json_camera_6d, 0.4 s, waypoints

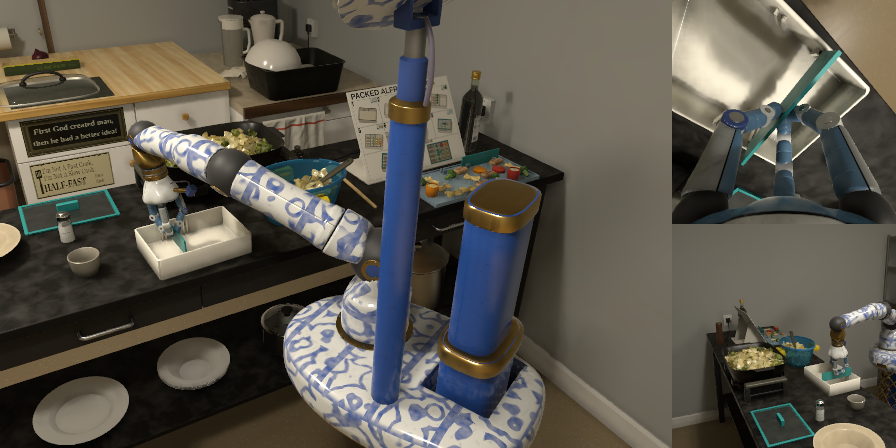R -414 17 1522, 13 88 46, -75 39 -54, 1, tips 0 -11 147, 5 5 145, -6 4 146. Base. Camera 1690, 2 -87 -50
{"arm": {"position": [-0.414, 0.017, 1.522], "rotation": [0.651, 0.278, -0.707, -0.749, 0.389, -0.536], "gripper": 0.001, "thumb": [0.000, -0.011, 0.147], "index": [0.005, 0.005, 0.145], "middle": [-0.006, 0.004, 0.146]}, "base": [0.000, 0.000, 0.000]}

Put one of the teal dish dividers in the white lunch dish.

{"arm": {"position": [-0.414, 0.021, 1.524], "rotation": [0.650, 0.278, -0.707, -0.749, 0.389, -0.536], "gripper": 0.000, "thumb": [0.000, -0.001, 0.142], "index": [-0.003, -0.002, 0.140], "middle": [0.004, -0.002, 0.139]}, "base": [0.000, 0.000, 0.000]}
